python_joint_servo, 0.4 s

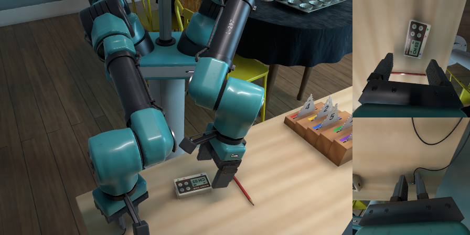R joints -14 75 39 -21 72 -17, 837 -83 30, -1 0 -100, 62 -78 -1, 20. L joints -11 53 81 -10 43 -55, 737 114 60, 8 -24 -97, -96 -29 -1, 78. Camera 1214 19 616, -77 2 -64, 2 100 0
right.servo_j([-0.236, 1.315, 0.686, -0.358, 1.258, -0.303])
right.gripper.move(0.020)
left.servo_j([-0.193, 0.921, 1.415, -0.179, 0.755, -0.967])
left.gripper.move(0.078)

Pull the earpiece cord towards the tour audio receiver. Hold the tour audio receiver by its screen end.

right.servo_j([-0.237, 1.325, 0.668, -0.359, 1.263, -0.306])
left.servo_j([-0.192, 0.948, 1.399, -0.158, 0.752, -1.032])
left.gripper.move(0.075)
